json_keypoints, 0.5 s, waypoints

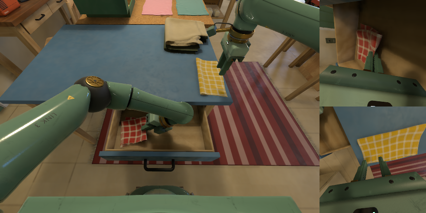R 592 -249 892, 0 1 -100, 100 -6 0, 34. L 419 69 693, 0 72 -70, 0 -70 -72, 3. Base. Head 0 57. Camera 194 0 1230, 54 0 -84, 0 -100 0
{"right": {"points": [592.9, -249.9, 1011.7, 565.6, -247.7, 891.8, 619.3, -250.8, 891.6]}, "left": {"points": [418.5, -17.4, 776.8, 418.8, 60.5, 684.8, 418.8, 76.5, 701.3]}, "base": [0.0, 0.0, 0.000], "head": [-0.002, 0.999]}

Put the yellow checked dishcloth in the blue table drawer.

{"right": {"points": [592.9, -249.8, 1011.9, 565.6, -247.6, 892.0, 619.2, -250.7, 891.7]}, "left": {"points": [419.0, -18.3, 776.5, 419.2, 53.1, 677.6, 419.3, 83.6, 709.3]}, "base": [0.2, -0.1, 0.000]}
